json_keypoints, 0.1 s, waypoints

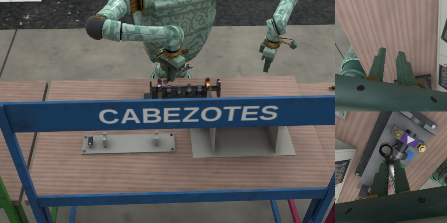R 430 -171 189, 0 -1 -100, -91 -41 1, 12. L 504 245 184, -1 -1 -100, 71 -70 0, 20. Base. Camera 1720 -679 1359, -66 25 -70, 35 94 1
{"right": {"points": [430.8, -170.0, 308.6, 444.6, -164.8, 188.4, 415.8, -177.7, 188.7]}, "left": {"points": [505.4, 245.7, 304.1, 518.7, 230.4, 184.1, 490.1, 258.7, 184.1]}, "base": [0.0, 0.0, 0.000]}

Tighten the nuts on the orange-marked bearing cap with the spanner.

{"right": {"points": [441.2, -143.4, 318.6, 446.4, -134.8, 198.6, 435.0, -151.5, 198.6]}, "left": {"points": [505.7, 245.1, 303.4, 519.0, 229.7, 183.5, 490.6, 258.1, 183.4]}, "base": [-0.1, 0.0, 0.000]}
